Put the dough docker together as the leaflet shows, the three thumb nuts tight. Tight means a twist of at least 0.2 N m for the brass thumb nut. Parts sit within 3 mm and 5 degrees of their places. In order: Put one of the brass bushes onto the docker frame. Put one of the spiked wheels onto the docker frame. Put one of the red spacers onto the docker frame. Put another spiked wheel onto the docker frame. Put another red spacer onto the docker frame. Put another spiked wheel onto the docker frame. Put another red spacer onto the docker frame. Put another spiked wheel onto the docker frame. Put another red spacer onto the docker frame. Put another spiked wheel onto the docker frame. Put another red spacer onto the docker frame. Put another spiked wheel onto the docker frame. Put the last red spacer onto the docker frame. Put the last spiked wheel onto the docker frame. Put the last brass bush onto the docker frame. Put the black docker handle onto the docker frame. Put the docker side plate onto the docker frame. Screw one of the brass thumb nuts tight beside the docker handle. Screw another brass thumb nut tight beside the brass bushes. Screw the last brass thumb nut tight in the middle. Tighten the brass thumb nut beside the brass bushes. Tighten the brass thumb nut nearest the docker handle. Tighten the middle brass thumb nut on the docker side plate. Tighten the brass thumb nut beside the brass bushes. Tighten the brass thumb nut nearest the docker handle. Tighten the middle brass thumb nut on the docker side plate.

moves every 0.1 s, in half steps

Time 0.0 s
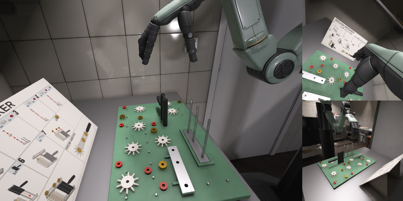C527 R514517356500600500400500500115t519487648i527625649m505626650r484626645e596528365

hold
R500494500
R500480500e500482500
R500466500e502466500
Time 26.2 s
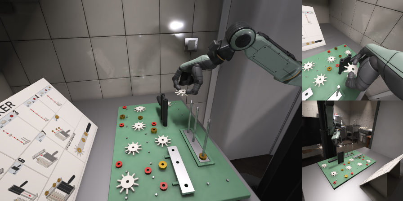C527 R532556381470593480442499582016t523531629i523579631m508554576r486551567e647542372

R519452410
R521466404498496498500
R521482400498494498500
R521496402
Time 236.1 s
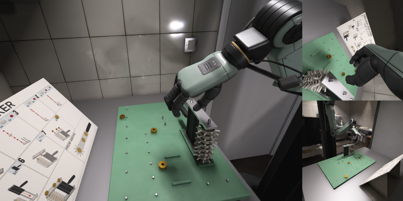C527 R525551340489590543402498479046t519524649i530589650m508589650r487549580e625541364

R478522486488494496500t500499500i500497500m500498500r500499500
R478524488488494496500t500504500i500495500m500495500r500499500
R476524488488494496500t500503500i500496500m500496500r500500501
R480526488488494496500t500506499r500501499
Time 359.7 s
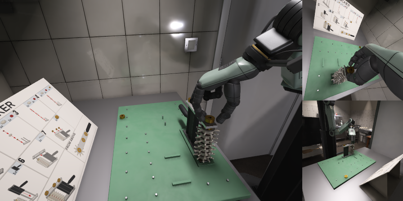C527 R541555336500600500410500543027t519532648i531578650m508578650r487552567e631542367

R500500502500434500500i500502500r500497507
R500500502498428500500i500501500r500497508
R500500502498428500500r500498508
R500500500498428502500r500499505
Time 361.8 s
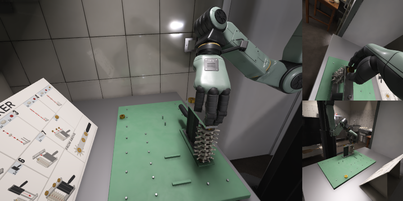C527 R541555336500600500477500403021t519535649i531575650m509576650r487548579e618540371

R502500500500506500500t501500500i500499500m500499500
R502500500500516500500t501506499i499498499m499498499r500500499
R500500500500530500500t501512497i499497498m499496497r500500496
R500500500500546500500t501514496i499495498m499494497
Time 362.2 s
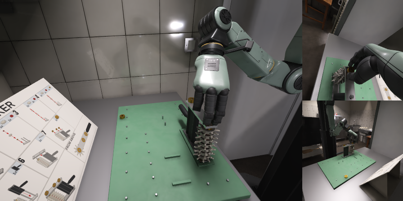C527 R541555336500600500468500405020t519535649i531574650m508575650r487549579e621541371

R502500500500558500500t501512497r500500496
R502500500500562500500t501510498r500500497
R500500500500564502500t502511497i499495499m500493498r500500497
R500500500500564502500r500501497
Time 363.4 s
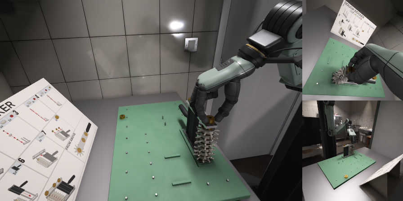C527 R541555336500600499403500523018t519537648i531573650m508575650r487551568e636542370

R500500500502560498500
R500498500500550498500
R500498502500536500500
R500500502500518500500
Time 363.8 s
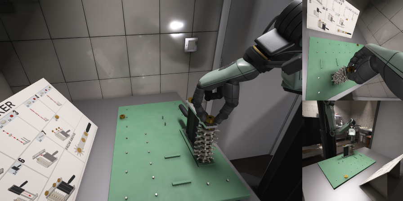C527 R541555336500600500418500558018t519537648i531573650m508575650r487551567e629542365

Rt500510498i499496499r499501500
Rt500509498m500494498
Rt500508498i499497499m500495498
hold
Rt500507498i500498499m500496498
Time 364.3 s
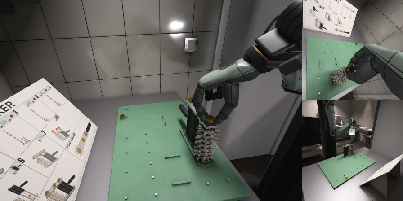C527 R542555336500600500420500560018t519536649i530573650m508574650r486552567e629542365

Rt500503500i500499500m500499500
Rt500499500i500501500m500501500
hold
R500500500500498500500t500499500i500501500m500501500
R500500500500496500500t500499500i500501500m500501500
R500500500500492500500t500497500i500503500m500503500
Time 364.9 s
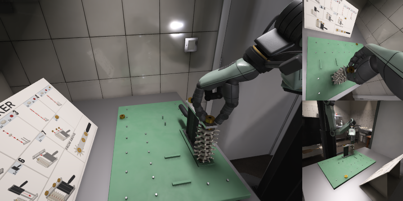C527 R541555336500600500418500558023t519534649i531575650m508577650r486552567e629542365

R500498500500482500500i500504500m500503500
R500498500500468500500i500502500
R500500500500448500500t501500500i500502500r500498505
R502500502500434500500t500501500r501497508
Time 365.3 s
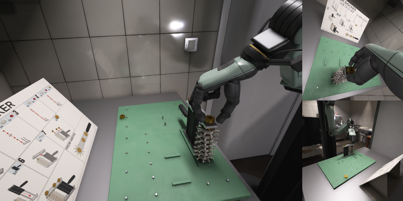C527 R541555336501600500407500536028t519532649i531578650m508579650r486551568e633542368

R502500502500428500500t500501500r501497508
R500500500498426500500r500499506
R500500500498428502500r500500504
R498500500498430502500r500500503
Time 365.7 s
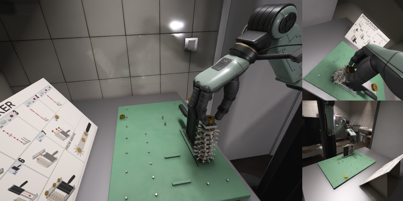C527 R542555336500600501402500482027t519533649i531579650m508579650r486549578e639542372

R498500500498432500500
R500500502500432500500
R500500502500430500500
R500500500500428500500
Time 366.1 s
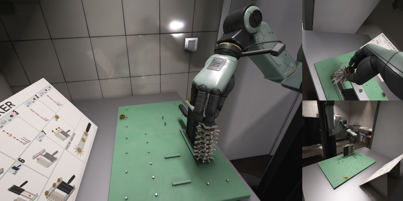C527 R542555336500600500424500435027t519533649i531579650m508579650r487548579e634542371

R498500500500426498500
R498500502500428498500
R498500502500440498500
R500500500500456498500
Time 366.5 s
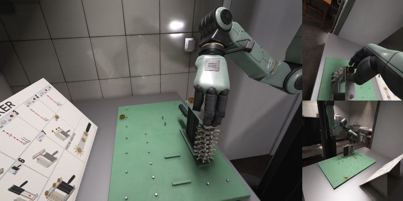C527 R541555336499600500471500404027t519533649i531579650m508579650r487548579e621541371

R500498500500474498500
hold
hold
hold
Rt500502500i500499500m500498500
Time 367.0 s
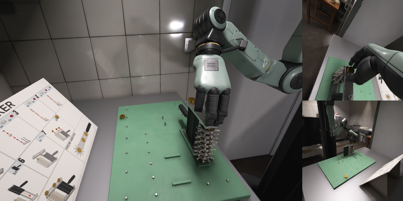C527 R541555336500600500478500402027t519533649i531579650m508579650r487548579e617540371

R500502500t500505500i500496500m500495500
R502502500500502500500t500505500i500495500m500494500
Rt500505500i500495500m500494500
R500500500500504500500t501500500i500495500m500499499
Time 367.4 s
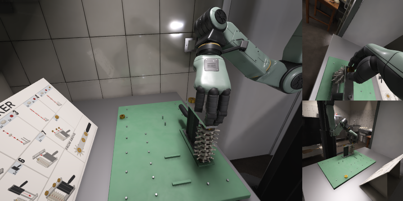C527 R542555336500600500477500403019t519536649i531575650m508575651r487548579e618540371

R500500500500508500500t501504499i500499500m500497499
R500500500500518500500t501509498i499498499m499495498r500500498
R500500500500528500500t501511497i499497499m499494498r500500496
R502500500500544500500i499497499
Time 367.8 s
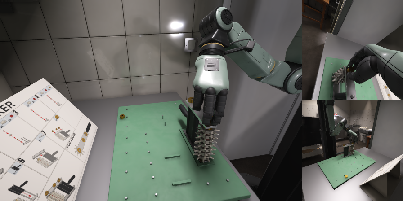C527 R541555336501600500460500408018t519537649i531574650m508574650r487549576e621541371

R502500500500558502500i499495499m500494498r500500497
R500500500500564502500t501510498r500500497
R500500500500564500500t501512497i499494498m500493497r500500497
R500500500500564500500t501513497r500501497
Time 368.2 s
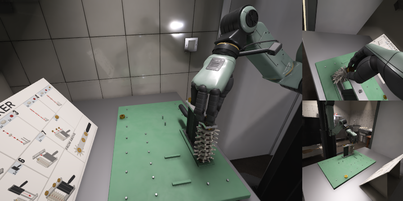C527 R541555336501600500423500437017t519538649i531574650m508574650r487549573e633542371

R500500500500564502500t501514496i499494498r500501497
R502500500502564502500r500501497
R502500500502564500500r500501497
R500500500500564500500
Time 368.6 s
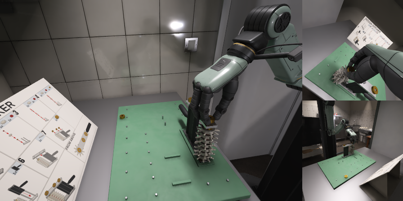C527 R542555336501600500402501481017t519538649i531574650m508574650r487550569e639542372

R500500500500564500500
R500500500500564500500r500502499
R500500500502564500500
R500498500502564500500
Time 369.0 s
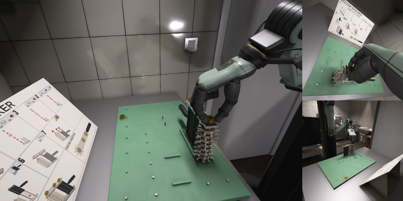C527 R542555336500600500404500529017t519538649i531574650m508574650r487552568e636542370

R500498502500562500500
R498500502500550500500
R500498500500536500500
R500498502500518500500
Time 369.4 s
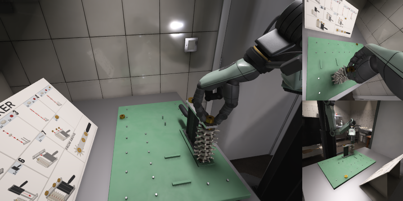C527 R542555336500600500419500558017t519538649i531574650m508574650r487552567e630542365

Rt500509497i499495498m500495498
Rt500509498
Rt500511497m500494498
Rt500509498i499496499m500496499
Rt500503499i500499500m500499500
Rt500499500i500501500m500501500
hold
R502500500500498500500t500499500i500501500m500501500
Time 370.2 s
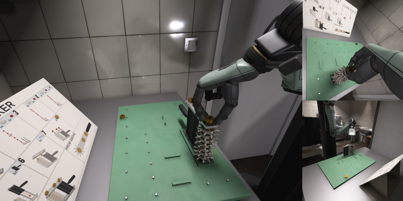C527 R541555336500600500420500560020t519536649i531575650m508575651r487552567e629542365

R502500500500496500500i500501500m500501500
R500500500500492500500t500497500i500503500m500503500
R500500500500480500500i500504500m500504500
R500498500500466500500
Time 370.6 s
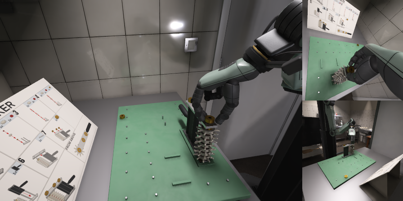C527 R541555336500600500415500553026t519533649i531579650m508578651r487552567e631542366

R500500502500450500500i500501500r500498505
R502500502500436500500m500501499r500497508
R502500500500428500500r500497508
R500500500500426500500r500499506
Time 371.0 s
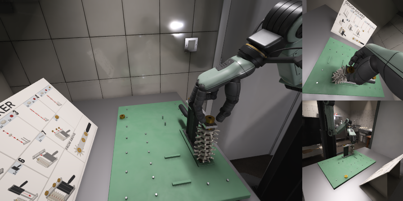C527 R542555336500600500401500517028t519533649i531580650m508579650r487549574e637542371

R500500500498428500500r500499504
R498500500498430500500r500500503
R498500502498430500500
R500500502498430500500r500500501
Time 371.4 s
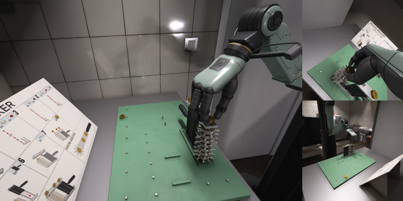C527 R542555336501600500410501457028t519533649i531580650m508580650r487549579e638542371

R500500500500430500500
R500500500500430500500
R498500500500428500500
R498500502500428498500
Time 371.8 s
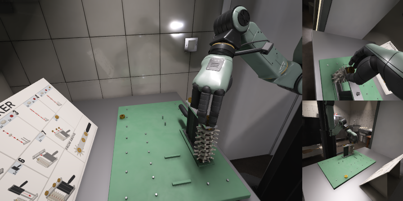C527 R542555336499600500445500416028t519533649i531580650m508580650r487548580e628542371

R498500502500440498500
R500500502500454498500
R502500500500474498500
hold
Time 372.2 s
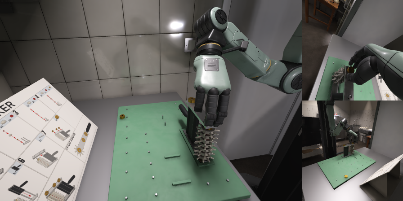C527 R541555336500600500478500403028t519533649i531580650m508580650r487548580e618540371

hold
Rt500502500i500499500m500499500
Rt500505500i500496500m500496500
R498500500500502500500t500506500i500495500m500495500
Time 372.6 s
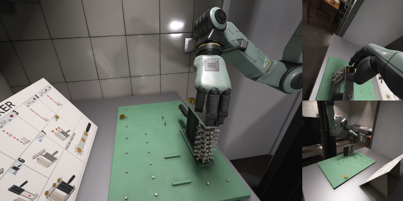C527 R542555336500600500478500403025t519535649i531578650m508579650r487548580e618540371

Rt500505500i500495500m500495500
R500500498500504500500t500500499i500495500m500495500
R502500498500508500500t500500499i500495500m500501500
R500500500500516500500t500506499i499499500m500499499
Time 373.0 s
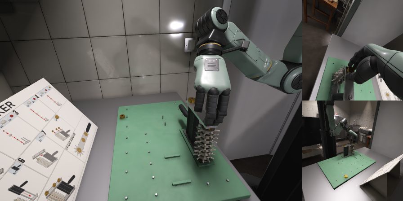C527 R542555336500600500474500403020t519535649i531573650m508575650r487548580e619540371

R500500502500528500500t501512498i499499499m500497498r500500498
R500500500500546500500t501515497i499497498m500494498r500500496
R502502500500558500500t502510497
R502500500500562502500r500500496
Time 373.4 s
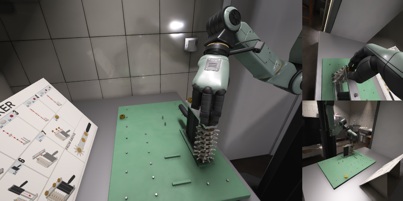C527 R542555336501600500445500416017t519538649i531573650m508576650r487548576e627542371

R500500500500564502500t502511497i499495499m499493498r500500497
R500500500500564500500t501513497m499492497r500500497
R500500500500564500500r500501497
R500500500502564502500r500501497
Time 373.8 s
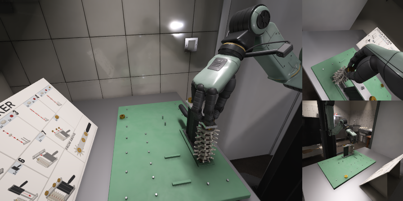C527 R542555336501600500412500452017t520538649i531573650m508576650r487549572e637542371

R500500500502564502500i499494498r500501497
R500500500500564500500
R500500502500564500500r500501498
R500500502500564500500
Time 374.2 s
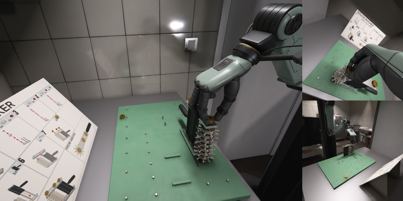C527 R542555336500600500400500493017t519538649i531573650m508576650r487550569e639542372

R500500502500564500500
R500500502500564500500r500501499
R498500502502562500500
R498500502502550500500
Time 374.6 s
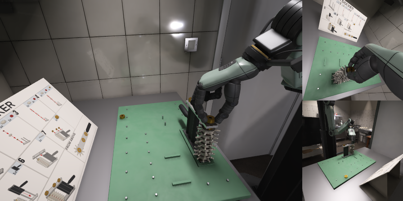C527 R542555336499600500411500546017t520538649i531573650m508576650r487551568e632542367

R500500502500536498500
R500500502500518498500
hold
R502500502500500500500
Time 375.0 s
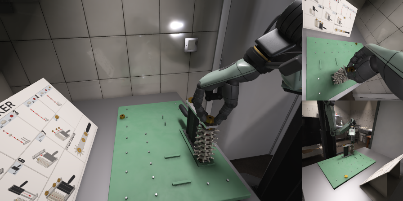C527 R542555336500600500420500560017t520538649i531573650m508575650r487551568e629542364

hold
R500500502
Rt501510497i499496499m500495498
Rt500503499i500499499m500498499
Rt500499500i500501500m500501500
R500500502500498500500
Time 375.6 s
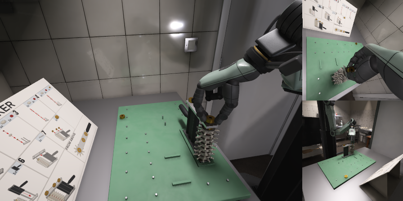C527 R542555336500600500420500560018t519537649i531573650m508576650r487551568e629542364

R500500502500496500500i500501500m500501500
R500500502500494500500t500499500i500501500m500501500
R500500500500492500500t500497500i500503500m500503500
R502500500500482500500t499495500i500505500m500504500r500499503
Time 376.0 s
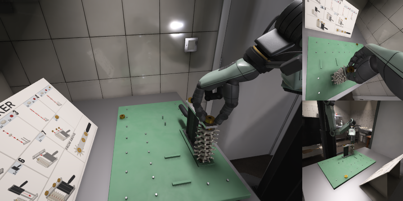C527 R542555336500600500418500557023t520535649i531576650m508578650r487551568e630542365

R500500500500468500500m500502500r500498507
R500500500500448500500t500499500r500497508
R502500502500434500500r500499507
R500498502500428500500r500499505
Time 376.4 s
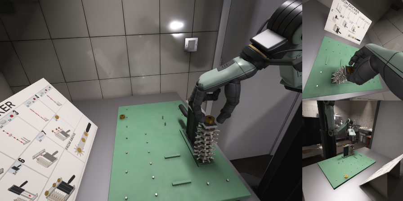C527 R542555336501600501403500524029t519532649i531580650m508580650r487548576e636542370

R500498500498426500500r500500503
R500500500498428500500r500500502
R498500500498430502500
R498500500498430502500
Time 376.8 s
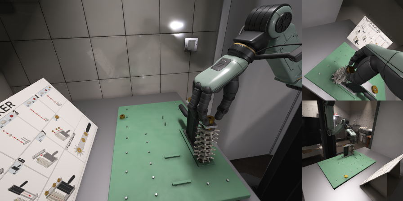C527 R542555336500600500405500469029t519532649i531580650m508580650r487548580e639542372

R500500502500432500500
R500500502500430498500
R500500500498428498500
R498500500498428500500
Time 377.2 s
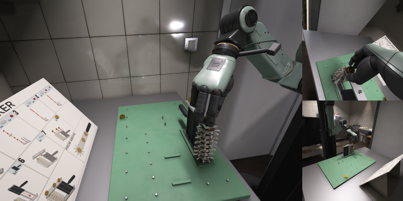C527 R542555336500600500429500429029t519532649i531580650m508580650r487548580e631542371

R498500500500428500500
R500500502500438498500
R500500502500456498500
R500500500500476498500
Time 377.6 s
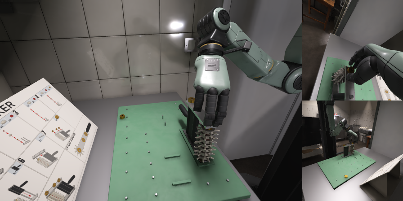C527 R542555336500600500474500403029t519532649i531580650m508580650r487548580e619540371

hold
R500498500500498500500
hold
R500500500
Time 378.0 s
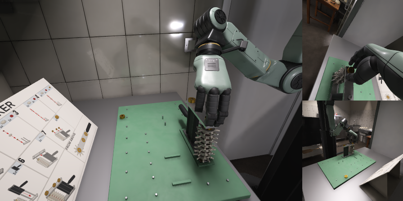C527 R542555336500600500478500402029t519532649i531580650m508580650r487548580e618540371

Rt500503500i500499500m500499500
Rt500506500i500496500m500495500
R498500500t500506500i500495500
R498502500502502500500t500506500i499495500m500495500
Rt500501499i499495500m500495500
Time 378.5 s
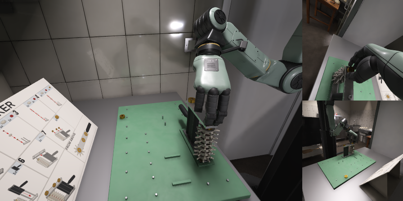C527 R541555336500600500477500403020t520536650i531576650m508575650r487548580e618540371

R500500498500504500500t500504499i500499500m500499500
R498500498500506500500t500509497i500497499m500498498r500500498
R500500500500514500500t501515496i499496498m500496497r500500496
R500500500500526500500t502517495i499495498m500495497
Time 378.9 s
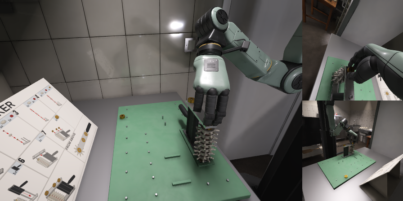C527 R541555336500600500472500404018t519537649i531574650m508575650r487549578e619540371

R500500500500542500500t502515496r500500496
R502500498500556500500m500494498r500500497
R502500498500562502500r500500497
R500500500500564502500r500501497
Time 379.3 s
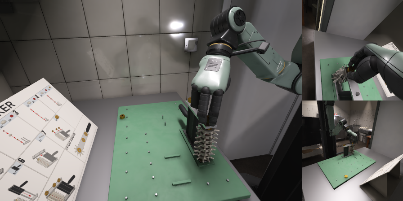C527 R541555336501600500442501418017t519538649i531575650m508575649r487549574e629542371

R500500500500564500500
R500500498500564500500r500501497
R500500500500564502500
R500500500502564502500r500501497
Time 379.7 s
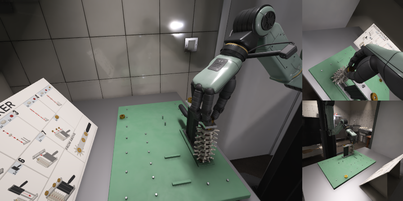C527 R541555336500600500408500461017t519538649i531575650m508575650r487550570e638542372

R500500500502564500500
R500500500500564500500
R498500500500564500500t502513497r500501499
R498500500500564500500
